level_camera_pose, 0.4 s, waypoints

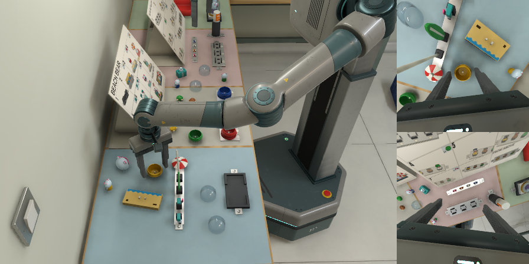R 22 875 1560, 0 100 -1, 46 1 89, 128. L -143 1032 824, 0 100 0, -86 0 -52, 72. Base. Camera 1061, 1 72 69, 100 -1 0
R506719640500600499546501589128 L464758456500600500414500448072 B500500500

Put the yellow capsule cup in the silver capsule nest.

R506719640500600500546500589128 L464759456499600500414499449048
